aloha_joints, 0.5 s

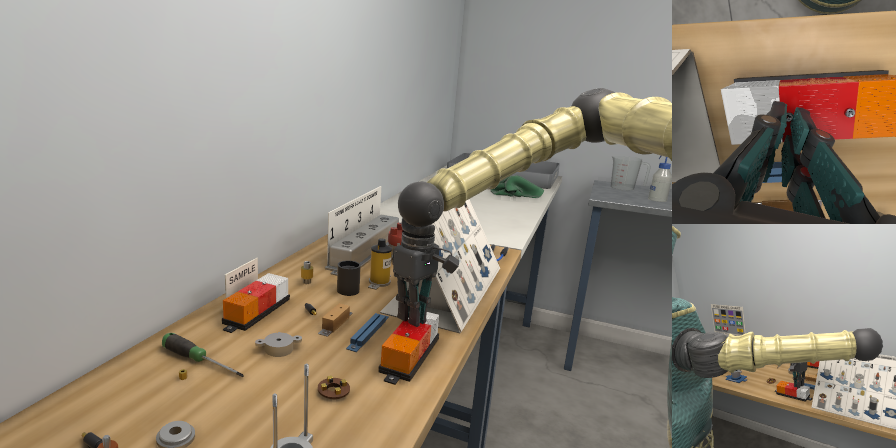R joints 93 62 67 121 81 72 -101, 601 -292 935, 0 0 -100, 33 95 0, 8. Torso joints 772. Camera 284 647 1435, 45 -84 -31, -88 -48 3
[1.631, 1.087, 1.163, 2.112, 1.407, 1.254, -1.765, 0.07, 0.772]

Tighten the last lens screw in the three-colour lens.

[1.629, 1.115, 1.159, 2.132, 1.402, 1.255, -0.738, 0.06, 0.772]
